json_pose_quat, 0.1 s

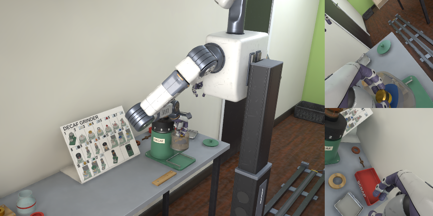R 437 -370 292, 0 0 -100, 82 57 0, 26, tips 15 26 124, 24 67 125, 7 67 125, -10 40 66, -21 39 60. L 327 -24 169, 6 1 -100, -7 100 0, 19, tips 17 -30 124, 23 -64 124, 6 -64 125, -9 -40 58, -21 -39 53. Base. Camera -642 1353 961, 58 -73 -36, -77 -63 3
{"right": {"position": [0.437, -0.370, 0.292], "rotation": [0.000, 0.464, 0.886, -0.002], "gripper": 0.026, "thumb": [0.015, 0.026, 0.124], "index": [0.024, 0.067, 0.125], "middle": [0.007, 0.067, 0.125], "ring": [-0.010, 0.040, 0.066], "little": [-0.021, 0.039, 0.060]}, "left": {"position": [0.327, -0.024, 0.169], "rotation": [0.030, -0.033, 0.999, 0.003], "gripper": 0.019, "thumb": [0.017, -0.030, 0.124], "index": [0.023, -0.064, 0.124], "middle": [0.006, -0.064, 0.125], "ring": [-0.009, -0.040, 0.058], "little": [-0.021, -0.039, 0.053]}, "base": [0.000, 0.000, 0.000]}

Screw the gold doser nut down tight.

{"right": {"position": [0.437, -0.371, 0.291], "rotation": [0.000, 0.464, 0.886, -0.001], "gripper": 0.027, "little": [-0.022, 0.039, 0.059]}, "left": {"position": [0.328, -0.027, 0.171], "rotation": [0.030, 0.154, 0.988, 0.002], "gripper": 0.004, "thumb": [0.016, -0.045, 0.119], "index": [0.022, -0.060, 0.123], "middle": [0.006, -0.056, 0.122], "ring": [-0.010, -0.041, 0.057], "little": [-0.021, -0.040, 0.052]}}
